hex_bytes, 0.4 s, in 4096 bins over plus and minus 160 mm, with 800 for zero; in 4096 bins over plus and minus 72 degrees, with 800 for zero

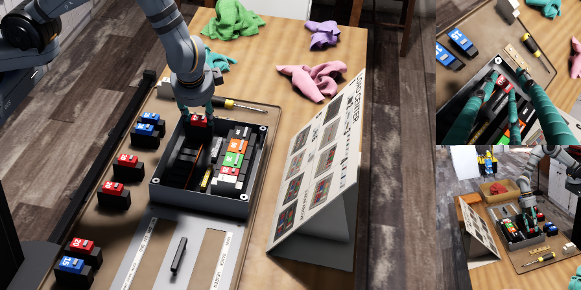R -20 895 1176, 11 88 46, 20 -47 86, 51. Base. Camera 1837, 2 65 76, 100 -3 0

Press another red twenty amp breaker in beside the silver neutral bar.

8087D98317FF7FA7EDE85800800800
